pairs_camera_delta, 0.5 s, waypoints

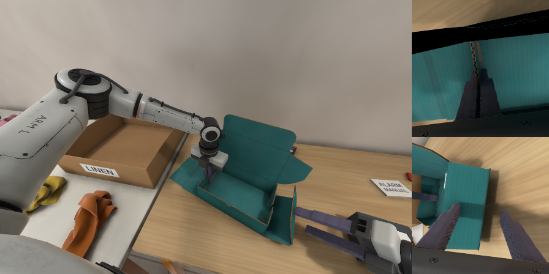R 292 248 402, -50 12 86, 54 81 20, 69. L 11 180 579, 0 79 61, 85 32 -42, 3. Base. Camera 511, 0 -79 -61

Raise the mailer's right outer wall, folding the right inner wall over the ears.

R: position x=-45 y=-22 z=+18 rotation rx=-0.5 ry=+0.0 rz=-0.6 grip=+1 | L: position x=-1 y=+8 z=+6 rotation rx=-0.2 ry=-0.1 rz=+0.0 grip=-3 | base forward=+0 left=+0 turn_left=+0.0
